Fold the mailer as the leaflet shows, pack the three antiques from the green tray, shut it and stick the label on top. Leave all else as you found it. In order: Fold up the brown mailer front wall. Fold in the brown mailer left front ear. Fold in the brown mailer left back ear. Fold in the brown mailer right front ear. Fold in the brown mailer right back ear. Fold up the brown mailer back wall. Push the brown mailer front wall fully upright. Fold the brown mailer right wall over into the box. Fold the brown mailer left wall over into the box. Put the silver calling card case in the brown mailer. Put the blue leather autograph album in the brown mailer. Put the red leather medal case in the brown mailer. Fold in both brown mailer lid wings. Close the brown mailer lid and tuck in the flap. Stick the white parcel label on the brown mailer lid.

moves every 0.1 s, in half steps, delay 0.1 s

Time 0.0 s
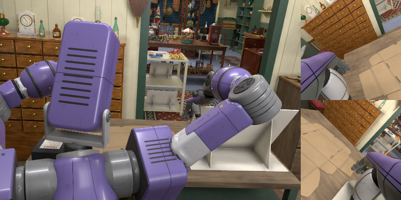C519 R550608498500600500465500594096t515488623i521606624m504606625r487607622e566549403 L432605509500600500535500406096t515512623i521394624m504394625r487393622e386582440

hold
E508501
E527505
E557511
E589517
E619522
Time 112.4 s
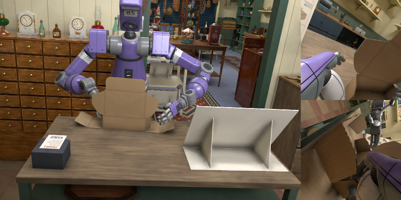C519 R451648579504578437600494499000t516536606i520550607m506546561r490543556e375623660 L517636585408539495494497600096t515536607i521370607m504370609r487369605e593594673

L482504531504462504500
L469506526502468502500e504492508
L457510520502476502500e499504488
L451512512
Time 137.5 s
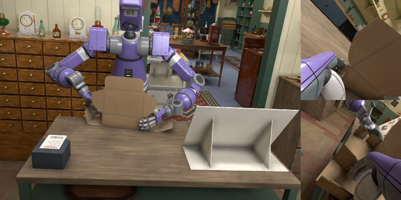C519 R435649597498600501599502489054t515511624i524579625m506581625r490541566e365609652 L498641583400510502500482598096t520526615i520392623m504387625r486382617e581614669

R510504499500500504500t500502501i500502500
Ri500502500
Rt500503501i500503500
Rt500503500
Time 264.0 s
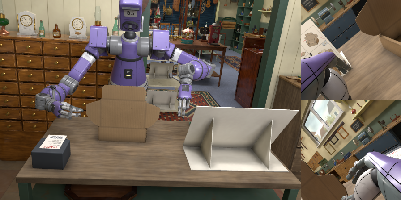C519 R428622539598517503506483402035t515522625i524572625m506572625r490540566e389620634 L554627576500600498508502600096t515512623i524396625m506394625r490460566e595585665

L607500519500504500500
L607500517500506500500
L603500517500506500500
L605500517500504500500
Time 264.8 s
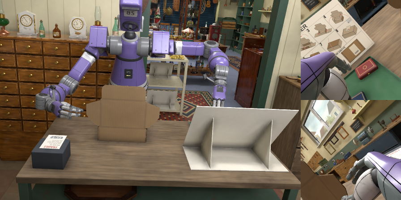C519 R428622539598517503506483402035t515522625i524572625m506572625r490540566e389620634 L599629583500600498515502599096t515512623i524396625m506394625r490460566e599561679

L530568506
L508550502
L502520502
hold
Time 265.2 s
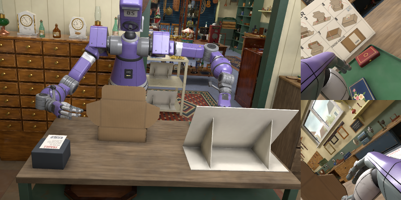C519 R428622539598517503506483402035t515522625i524572625m506572625r490540566e389620634 L603638584500600498515502599096t515512623i524396625m506394625r490460566e599566677

hold
hold
hold
L500524498
L500546498
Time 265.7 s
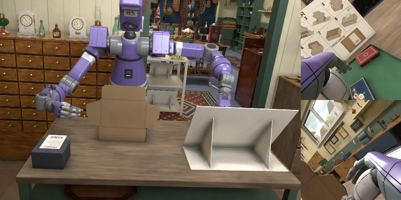C519 R428622539598517503506483402035t515522625i524572625m506572625r490540566e389620634 L603640584500600498515502599096t515512623i524396625m506394625r490460566e599567677

L500552500
L500542500
L500538500
L500530500
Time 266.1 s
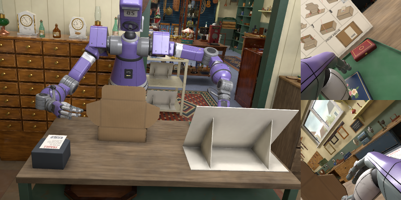C519 R428622539598517503506483402035t515522625i524572625m506572625r490540566e389620634 L603650584500600498515502599096t515512623i524396625m506394625r490460566e599573676

L500518500
hold
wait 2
L500500500
Lt500497501i500503501m500502500
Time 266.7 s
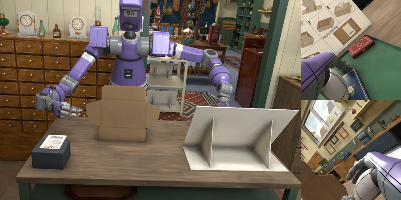C519 R428622539598517503506483402035t515522625i524572625m506572625r490540566e389620634 L603652584500600498515502599096t515512623i524396625m506394625r490460566e599575675

Lt500495502i500505501m500505500
Lt500496501i500504500
Lt500495501i500502500m500505500
Lt500499500i500495498m500505500
Lm500505500
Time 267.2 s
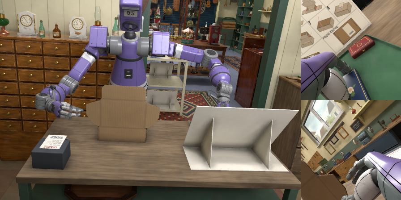C519 R428622539598517503506483402035t515522625i524572625m506572625r490540566e389620634 L603652584500600498515502599092t515508624i523402627m506400625r490460566e599575675

Lm500505500
Lm500505500
Lm500505500
Lt500493501i501497499m500501500
Lt500485503i500501500m500504500r500499498
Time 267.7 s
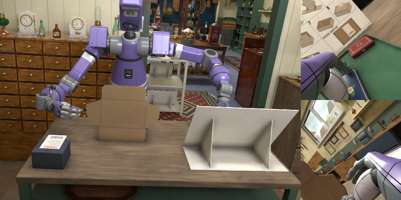C519 R428622539598517503506483402035t515522625i524572625m506572625r490540566e389620634 L603652584500600498515502599091t515509624i523401626m506405625r490460566e599575675

Lt500479503i500504501m500507500r500500497
Li500505501m500510499
Lm500510500r500500497
Lr500500497
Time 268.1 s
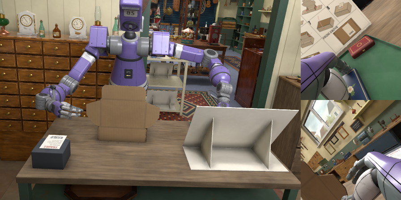C519 R428622539598517503506483402035t515522625i524572625m506572625r490540566e389620634 L603652584500600498515502599087t515505625i523402627m506405625r490460563e599575675

hold
Lr500500497
hold
L500494500
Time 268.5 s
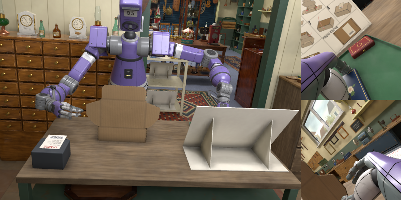C519 R428622539598517503506483402035t515522625i524572625m506572625r490540566e389620634 L603652584500600498515502599087t515505625i523402627m506405625r490460559e599575675

L500486500r500499498
L500480500
L500482500
L500488500r500499499
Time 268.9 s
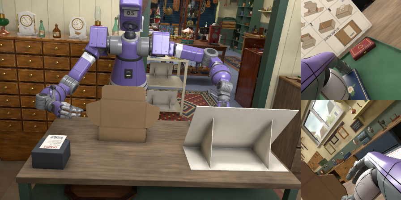C519 R428622539598517503506483402035t515522625i524572625m506572625r490540566e389620634 L603649584500600498515502599087t515505625i523402627m506405625r490459557e599573676

hold
hold
hold
L500470500
L500442500
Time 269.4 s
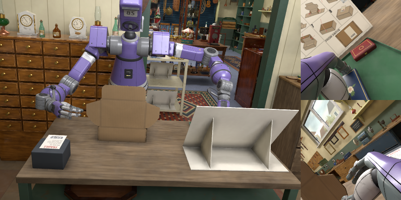C519 R428622539598517503506483402035t515522625i524572625m506572625r490540566e389621634 L603648584500600498515502599087t515505625i523402627m506405625r490458556e599571676

L494430498502502500500
L480436497502506500500
L452448490500514500500
L425460482500522500500
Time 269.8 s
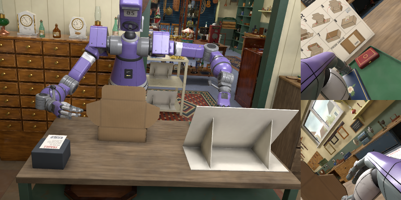C519 R428622539598517503506483402035t515522625i524572625m506572625r490540566e389620634 L600634583500600499518501598087t515505625i523402627m506405625r490458556e599564678

L407478479500528500500
L401488477500530500500
L397494477500532502500e494552468
L399494477500532502500
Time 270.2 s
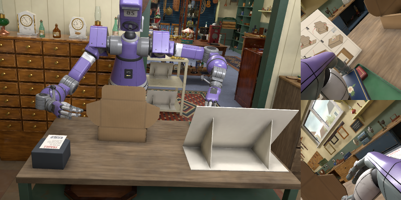C519 R428622539598517503506483402035t515522625i524572625m506572625r490540566e389621634 L579629579500600499539501592087t515505625i523402627m506405625r490458556e599574673

L397492477500532500500
L395494477500532500500
L397492477500532502500
L395494479500532502500
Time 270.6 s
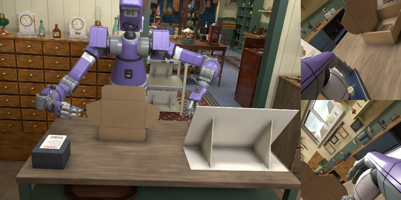C519 R428622539598517503506483402035t515522625i524572625m506572625r490540566e389621634 L558628574499600499559502581087t515505625i523402627m506405625r490458556e594586661

L397494479500530500500
L395492477500532500500
L399492477500530500500
L395494477500532502500
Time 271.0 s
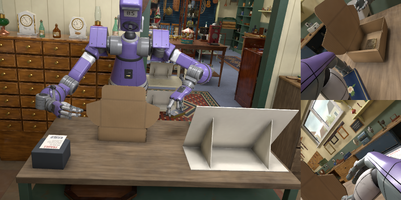C519 R428622539598517503506483402035t515522625i524572625m506572625r490540566e389621634 L535626569499600499576501565087t515505625i523402627m506405625r490458556e585594646

L399494477500530502500
L399496479500530500500
L397500479498532500500e435506431
L395504479498532500500
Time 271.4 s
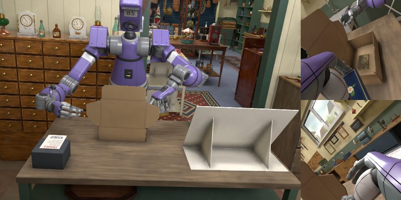C519 R428622539598517503506483402035t515522625i524572625m506572625r490540566e389620634 L513626564498600500589502545087t515505625i523402627m506405625r490458556e572598631

L397508479500530500500
L397512479500530500500
L397514477500532502500
L407522479498528502500
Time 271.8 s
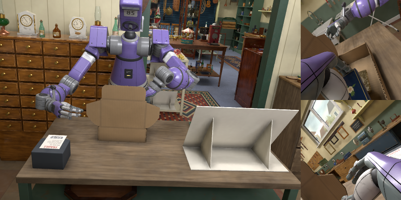C519 R428622539598517503506483402035t515522625i524572625m506572625r490540566e389620634 L491628560498600500597501523087t515505625i523402627m506405625r490458556e555598618

L441548485498518500500
L472570491
L494578496500502500500
L500568496
